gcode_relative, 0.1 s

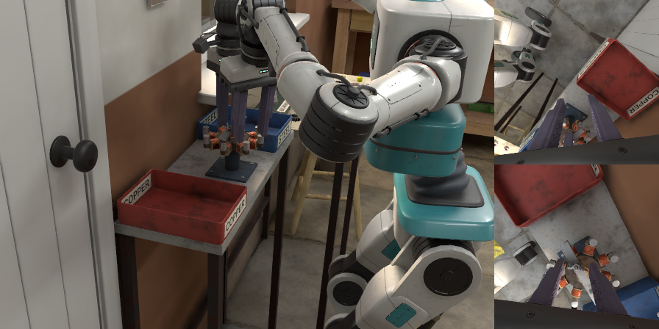R 446 33 135, 0 1 -100, 70 -71 -1, 46. L 369 200 192, 9 -23 -97, 79 61 -8, 42. Base. Camera 211 1196 619, 14 -88 -44, -98 -18 4

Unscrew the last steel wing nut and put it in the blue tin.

T1 G91 G1 X-3.1 Y-1.7 Z-0.1 A0.0 B0.0 C0.0 S46.4
